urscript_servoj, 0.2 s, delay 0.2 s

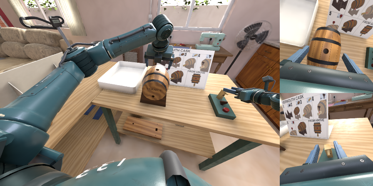R joints 72 57 -83 63 -41 21 -60, 694 -392 126, 84 38 -39, 41 -91 1, 47. L joints 95 16 -75 76 65 -92 57, 612 57 263, 49 1 -87, 2 -100 -1, 110. Torso joints 348. Base. Camera 111 22 485, 73 20 -65, 27 -96 0
servoj([1.2613, 1.0035, -1.4515, 1.1050, -0.7073, 0.3678, -1.0555]) # right
rq_move(146) # right
servoj([1.6606, 0.2771, -1.3111, 1.3251, 1.1340, -1.6061, 1.0005]) # left
rq_move(0) # left
set_torso([0.348])
set_base([0.000, 0.000, 0.0000])

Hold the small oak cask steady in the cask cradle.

servoj([1.3169, 1.0369, -1.4902, 1.1469, -0.7416, 0.3753, -0.9917]) # right
servoj([1.6767, 0.2694, -1.3013, 1.3084, 1.1424, -1.6188, 0.9892]) # left
